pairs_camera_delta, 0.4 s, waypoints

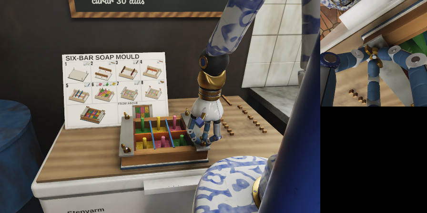R 135 104 654, -1 88 47, -58 -38 72, 11, tips 0 -14 145, 12 8 145, -10 6 144. Base. Camera 1336, 1 -89 -46

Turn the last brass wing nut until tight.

position x=+1 y=+1 z=-1 rotation rx=-0.4 ry=+47.6 rz=+24.7 grip=-11 thumb thumb_x=+0 thumb_y=+8 thumb_z=-4 index index_x=-11 index_y=-9 index_z=-6 middle middle_x=+9 middle_y=-5 middle_z=-5 | base forward=+0 left=+0 turn_left=+0.0
